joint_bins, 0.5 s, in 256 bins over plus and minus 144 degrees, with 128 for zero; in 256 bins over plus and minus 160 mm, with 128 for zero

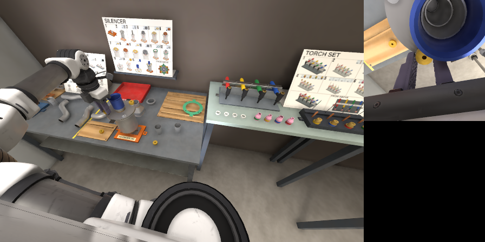R joints -96 111 93 84 69 89 -155, 587 446 211, 0 0 -100, -23 -97 0, 24. Torso joints 561. Base. Head 11 49. Camera 247 16 610, 65 13 -75, 20 -98 0

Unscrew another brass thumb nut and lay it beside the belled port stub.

128 128 128 128 128 128 129 82 128 128 128 128 128 128
